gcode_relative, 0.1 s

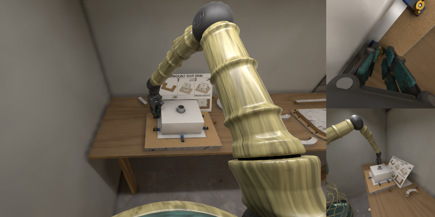R 837 -208 935, 0 0 -100, -10 100 0, 17. Base. Head -19 41. Camera 130 -27 1610, 71 -24 -66, -32 -95 0

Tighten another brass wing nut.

G91 G1 X0.0 Y0.0 Z0.0 A0.0 B0.0 C12.7 S17.0
